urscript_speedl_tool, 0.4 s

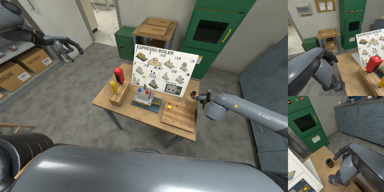R 357 537 359, -33 66 68, 94 19 27, 30, tips 16 14 123, 26 78 125, 6 44 75, -13 40 66. L -383 321 493, 48 87 -15, -30 0 -96, 61, tips 17 -8 124, 27 -85 125, 6 -86 124, -13 -40 67. Base. Head 5 56. Camera 1435, 0 83 56, 100 0 0

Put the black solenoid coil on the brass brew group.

speedl(in_tool([0.003, 0.014, 0.004, -0.24, 0.07, 0.20]), a=5) # right
rq_move(175) # right
set_thumb([0.000, 0.000, 0.000]) # right
set_index([0.000, 0.000, 0.000]) # right
set_middle([0.000, 0.000, 0.000]) # right
set_ring([0.000, 0.000, 0.000]) # right
speedl(in_tool([0.000, 0.000, 0.000, 0.00, 0.00, 0.00]), a=5) # left
rq_move(93) # left
set_thumb([0.000, 0.000, 0.000]) # left
set_index([0.000, 0.000, 0.000]) # left
set_middle([0.000, 0.000, 0.000]) # left
set_ring([0.000, 0.000, 0.000]) # left
set_base([0.000, 0.000, 0.000])
set_head([0.00, 0.00])
